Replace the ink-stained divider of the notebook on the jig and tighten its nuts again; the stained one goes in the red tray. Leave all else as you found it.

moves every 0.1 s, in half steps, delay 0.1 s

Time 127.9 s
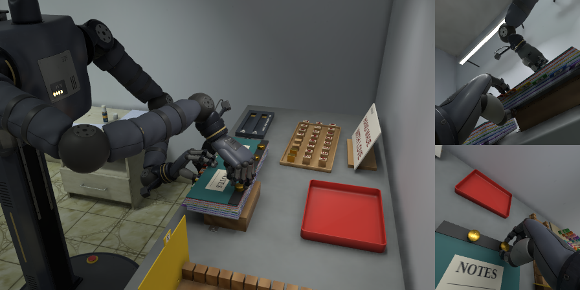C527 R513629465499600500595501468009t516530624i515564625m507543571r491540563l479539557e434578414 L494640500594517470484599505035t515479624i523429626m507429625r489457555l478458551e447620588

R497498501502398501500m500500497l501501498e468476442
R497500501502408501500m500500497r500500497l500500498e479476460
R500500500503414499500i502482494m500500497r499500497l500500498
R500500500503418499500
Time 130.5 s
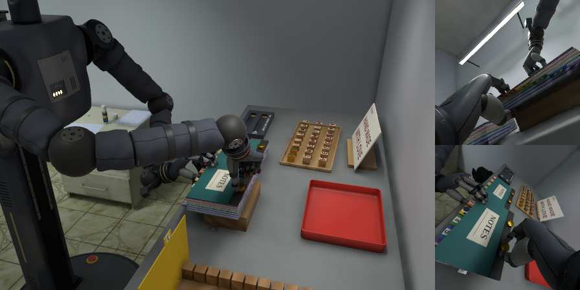C527 R513629465500600500540500592010t515529624i515564626m506544563r490543556l478542551e433577413 L494640500594517470484599505035t515479624i523429626m507429625r489457555l478458551e447620588

R499502502500500500500t500498500i500502500l500500499
R500502500500508500500t500497500i500503500
R500500500500536500500i500503500e484490472
R498498499498566499500
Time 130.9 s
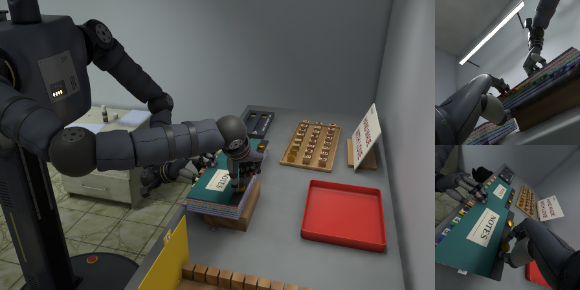C527 R513630465499600500545500589014t515526624i515567626m506544564r490543556l478542550e432577411 L494640500594517470484599504035t515479624i523429626m507429625r489457555l478458551e447620588

R497496501501576498500m500498503r500500503l501499504
R497498503501576498500m500499507r500500504l501499503e484504478
R499500502500578500500m500499507r500498504l501498506e488520492
R501500503500582500500m500500504r500498506l500499502
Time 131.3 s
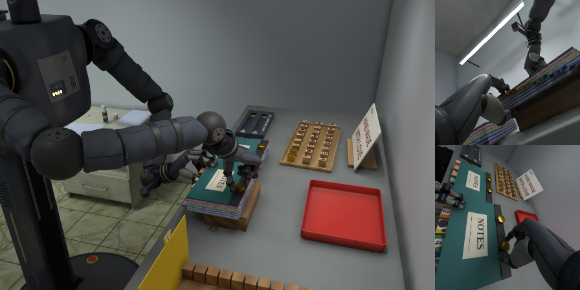C527 R513630465500600499585501553015t515525624i515569626m506543568r490543559l478541553e428577406 L494640500594517470484599505035t515479624i523429626m507429625r489457555l478458551e447620588

R502496501500584500500m500500502l501498503
R499498502500590500500m500500502r500499505l501499503
R500500500500602500500m500501503r500500502l500499504
R500500500500610500500m500500502r500500502l500500502
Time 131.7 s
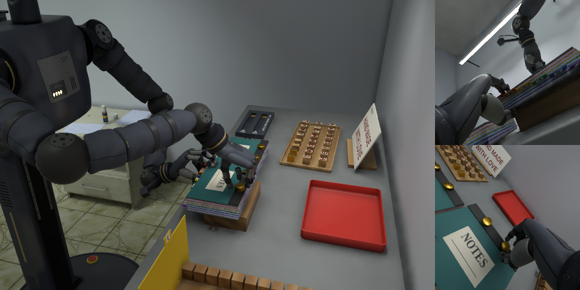C527 R513630465499600500600501491015t515525624i515569626m506542571r490541565l479539558e432579412 L494640500594517470484599505035t515479624i523429626m507429625r489457555l478458551e447620588

R500498500498612499500m500501502l500500501e545506585
R499498502498588499500t500505500i500494500
R499498502497544501500
Ri500494500
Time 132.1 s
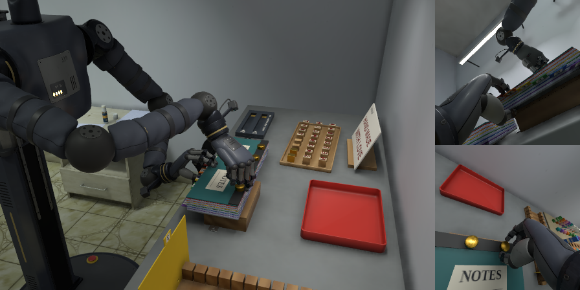C527 R514629465501600501571500430013t515527624i515567626m506543574r490541566l479539559e438581425 L494640501594517470484599504035t515479624i523429626m507429625r489457555l478458551e447620588

R498500499500500500500t499500500i500497499
R497500501500476500500t500506498i501491497m500500499r500500499
R497500501500440500500t501513496i502485495m500500497r500500497l500501498
R498500499500412500500t501517495i503482494l501500497e468490429
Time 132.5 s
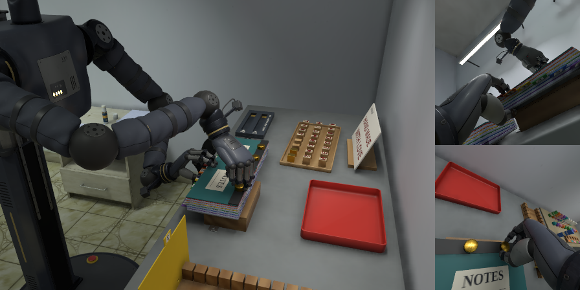C527 R514629465500600500574500433011t515528624i515565626m506544574r490541566l479539559e438581424 L494640500594517470484599504035t515479624i523429626m507429625r489457555l478458551e447620588

R496500499500396500500m500500497r500500497l501501497
R497500501500396500500m500500497r499500497l501501497
R497498501502404501500m500500497e475476452
R497500501502410501500m500500497r500500497l500500498
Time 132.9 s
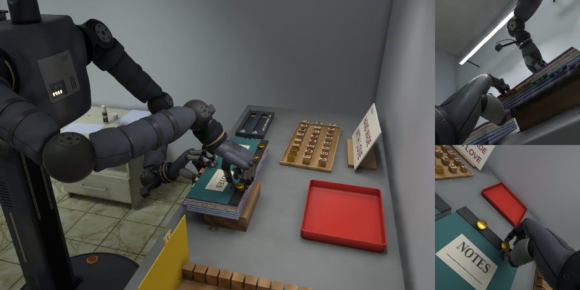C527 R513630465500600499600500506009t515530624i515564625m506544569r490541562l479540555e429577407 L494640500594517470484599505035t515479624i523429626m507429625r489457555l478458551e447620588

R498500499502416501500m500500497l500500498
R500498500500422500500m500500497r500501497l500500498
R500498500501424498500
R500500500503426499500m500500497r500501497l500501498
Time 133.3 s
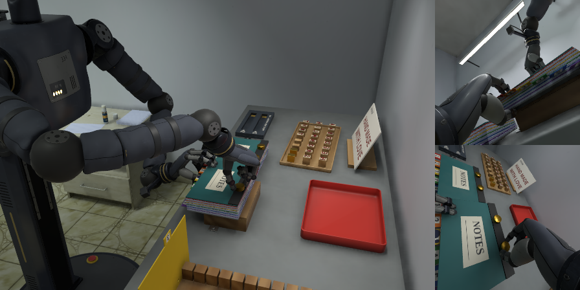C527 R513629465500600499579501562009t515530624i515564625m506544566r490541559l479540553e429576407 L494640500594517470484599504035t515479624i523429626m507429625r489457555l478458551e447620588

R500500500502434501500
R499500502500446500500
R499498502500462500500t501510497i502490497
R499498502500480500500t500502500i500498500m500500501r500500501l500500501
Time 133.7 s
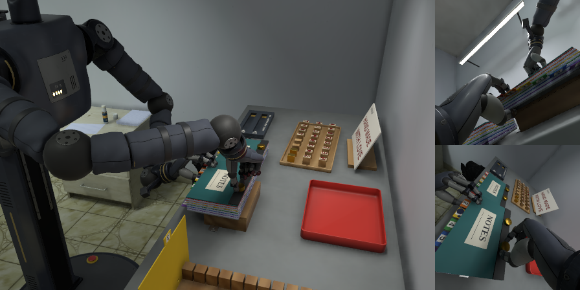C527 R513629465500600500547500588009t515530624i515564625m506544563r490542557l478541551e432578412 L494640500594517470484599505035t515479624i523429626m507429625r489457555l478458551e447620587

Rt500499500i500501500
R498500499498502499500t500498500i500503500
R498500499498516499500t500498500i500503500 Lm499519492
R500500500500546500500e482488465
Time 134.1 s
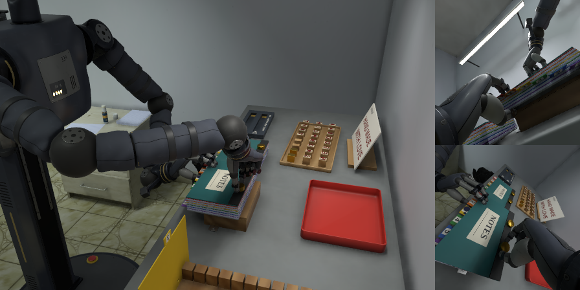C527 R513629465500600500541501591013t515527624i516566625m506544564r490542558l478541552e433578413 L494640500594517470484599505035t515479624i523429626m507429625r489457555l478458551e447620588

R500500500500570500500t500499500
R498498499501578498500m500500503r500500502l500500501e478488464 Li498521493
R497498501501576498500m500499505r500499504
R497500501500578500500m500500506r500499504l501497503
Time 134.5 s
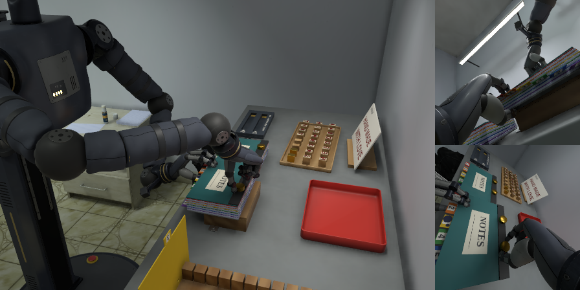C527 R513629465500600499575501566014t515526624i515568626m506544565r490542558l478541552e429575406 L494640500594517470484599505035t515479624i523429626m507429625r489457555l478458551e447620588

R499498502500580500500m500500505r499500503l501498503 Lt505454479i498522493m499520492
R501498503500582500500t500499500m500500504r499500503l501499503 Lt505453478
R499500502500590500500r500500502l500500502 Li497522493
R500500500500602500500r500500502l500500502 Lt505454479
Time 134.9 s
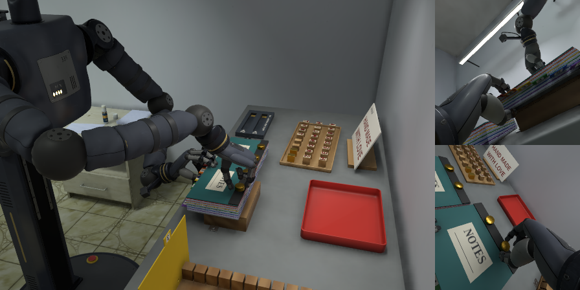C527 R513629465499600500599501514015t515526624i515568626m507543571r490541563l479539556e430575407 L494640500594517470484599504034t515479624i524429625m507429625r489457555l478458551e447620588

R501498503500610500500m500501501r500500502l500500502
R501498503500610500500t500502500i500498500m500501502r500499502l500500503e544510587
R497500501498580499500t500505500i500494500 Lt505453479
R498500499497538501500
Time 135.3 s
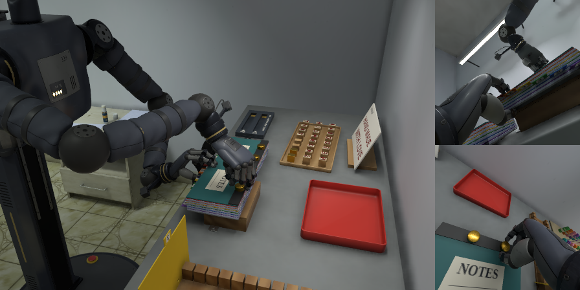C527 R514629465500600501576500435014t515526624i515567626m507544574r490540566l478539559e438579424 L494640500594517470484599505034t515479624i523429625m507429625r489457555l478458551e447620588

R498500499499510502500t500504500i500499499
R496500499500496500500t500503499i500494498 Lt505454479
R498500499500470500500t501509497i502488496m500500497r500501498l501501498
R498500499499436502500t501515495i502481494r500500497
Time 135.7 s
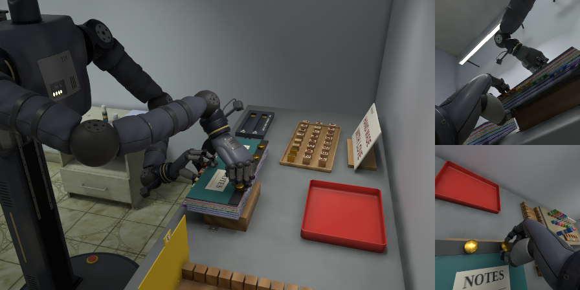C527 R513629465500600500572500431011t515529624i515565625m507544574r490540566l478539560e438579423 L494640500594517470484599505034t515479624i523429625m507430625r489457555l478458551e447620588

R498498499499408502500t501517495i503482494m500500497l501500497e466486427 Lt505453479
R498498499500392500500i503483495m500500497r500500497l501500497
R496498499501394498500m500500497r500500497e465482437
R498498499503404499500t499516495m500500497r500500497l500500498e476474455 Lt505454479
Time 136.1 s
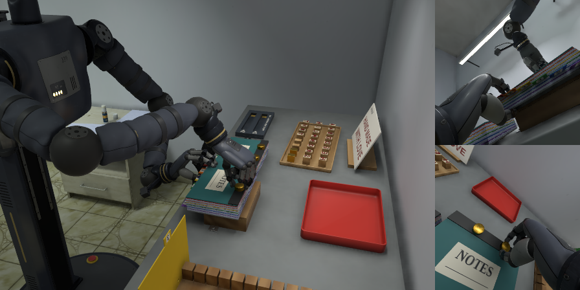C527 R513630465499600499600501492009t517530624i516564625m507544570r490540562l479539556e431576409 L494640500594517470484599505034t515479624i523429625m507429625r489457555l478458551e447620588

R498498499502412501500m500500497r500500497l500500498
R498498499502418501500
R500498500503422499500i502482494m500500497r500501497l500501498 Lt505453479
R501498498503424499500
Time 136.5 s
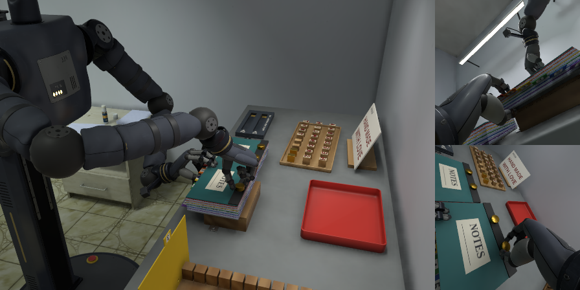C527 R513630465499600499585501553009t515530624i516564625m507544567r490540559l479540554e429574406 L494640500594517470484599505034t515479624i523429625m507429625r489457555l478458551e447620588

R500498500500426500500m500500497l500501498
R500498500500436500500
R500498500502450501500m500501498r499501499
R500498500500468500500
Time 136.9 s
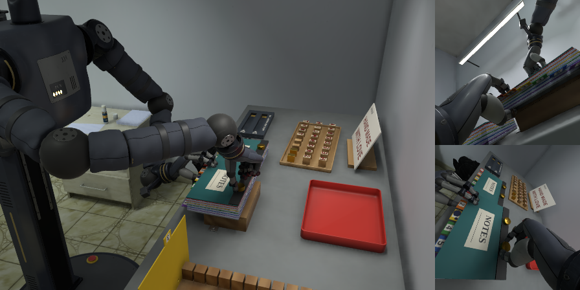C527 R513629465500600499553501585009t515530624i515564625m507544564r490541557l479541552e432576410 L494640500594517470484599505034t515479624i523429625m507429625r489457555l478458551e447620588

R500498500500486500500l500501499
Rr500501499
hold
hold
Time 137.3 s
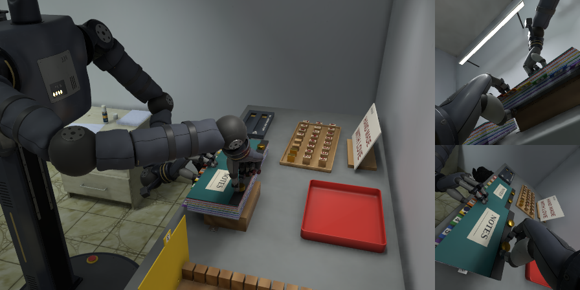C527 R513629465499600500540500592009t515530624i515564625m507545563r490542556l478542551e433577413 L494640500594517470484599505034t515479624i523429625m507429625r489457555l478458551e447620588

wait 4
Lt504454479
Rt500514496i502484495r500501500
R499498502501498498500t500506498i501493498
Rt500499500i500501500r500499500 Lt505453479
Rt500498500i500502500r500499500
R500498500500504500500t500498500i500503500
R500498500500526500500t500498500
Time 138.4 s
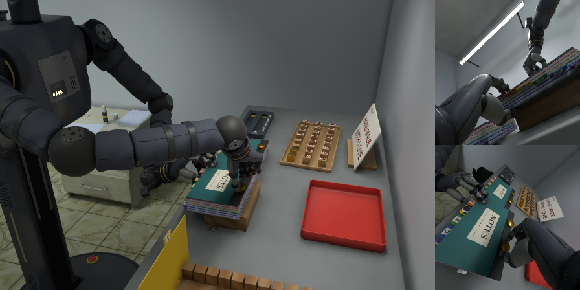C527 R513629465500600500540500592013t516527624i515566625m507545563r490542556l478542551e433577413 L494640500594517470484599505034t515479624i523429625m507429625r489457555l478458551e447620588

R500500500499558502500e480482462 Lt504454479
R497500501500576500500i500501500
R497498503500576500500i500501500m500499504r500499502l500499501e480492471 Lt505453479
R497498503500576500500m500498507r500499506l501498505e488516490
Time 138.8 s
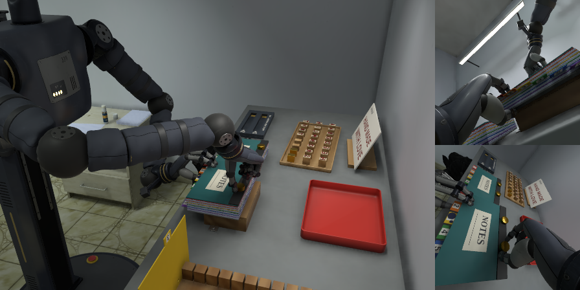C527 R513629465500600500574500567015t515526624i515567625m507545563r490542556l478542551e429574406 L494640500594517470484599505034t515479624i523429625m507429625r489457555l478458551e447620588

R499498502500580500500m500498507r500499506l500499504
R500500500500584500500m499500506l500499503 Lt504454479
R502498501500588500500m499500504r500500502l500500502
R501500503500598500500r500500502
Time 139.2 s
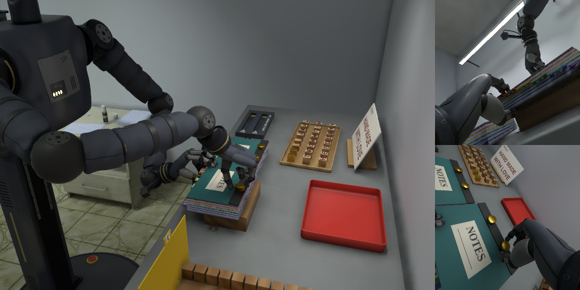C527 R513629465499600500599501514015t515526624i515568626m506543571r490540562l478540555e430577408 L494640500594517470484599505034t515479624i523429625m507429625r489457555l478458551e447620588

R499500502498608499500m500500502r500500502 Lt505453479
R499500502498612499500r500500502l500500502e542510580
R499498502498598499500t500504500i500495500r500500502l501499503
R500498500497558501500r500500502 Lt504454479
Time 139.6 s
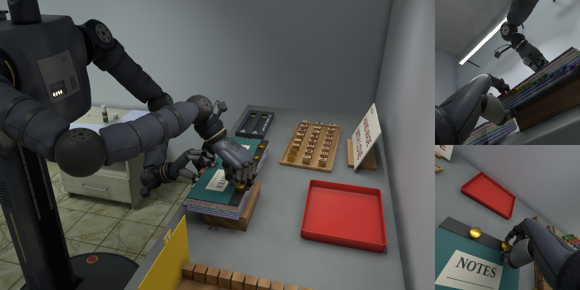C527 R514629465500600501581500441015t515526624i515568626m506543573r490540564l478540557e438579423 L494640500594517470484599505034t515479624i523429625m507429625r489457555l478458551e447620588

R498500499499520502500i500495500
Rt500501500i500500499
R498500499500486500500t500505499i501493498r500500499 Lt505453479
R497500501500452500500t500511497i501487496m500500497r500500497l500500498
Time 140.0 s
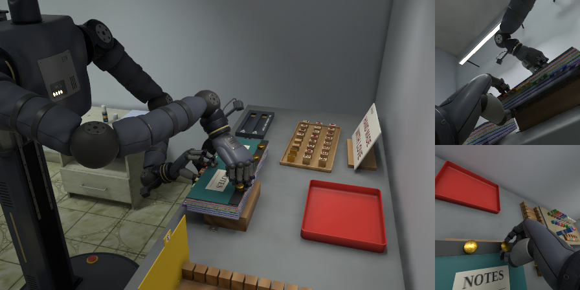C527 R514629465500600501571500429011t516528624i515566626m506543574r490540566l479539559e438580424 L494640500594517470484599505034t515479624i523429625m507429625r489457555l478458551e447620588

R497500501500420500500t501516495i502482495e471488432
R498500499500400500500t501516495m500500497r500500497l501500497 Lt504454479
R498498499500394500500m500500497r500500497l501501497
R497498501500400500500m500500497r500500497e471478447 Lt505453479
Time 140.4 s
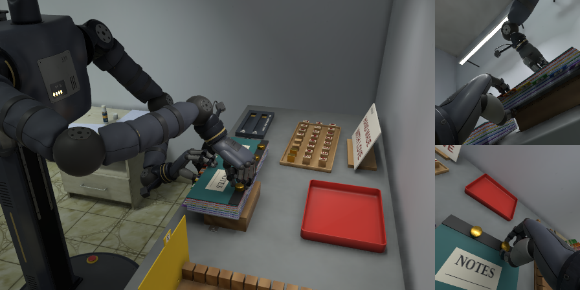C527 R514629465500600500598500482009t516530624i515564625m506543571r490540563l479539557e431578410 L494640500594517470484599505034t515479624i523429625m507429625r489457555l478458551e447620588

R497500501502408501500m500500497r500500497l500500498
R498498499502414501500m500500497r500500497l500500498
R500498500502420501500
R500498500503424499500t499515495i503483494m500500497r500501497l500501498 Lt504454479i498521493
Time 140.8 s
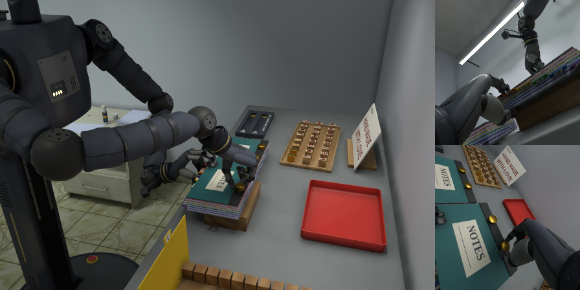C527 R513629465499600499588501547009t516530624i515564625m506544567r490540559l479540554e429575406 L494640500594517470484599505034t515479624i523429625m507429625r489457555l478458551e447620588

R499498502503426499500
R499498502500430500500
R499498502500442500500m500501498r499501499l500501499 Lt505453479
R499498502500458500500t500512497i502488497m500501499
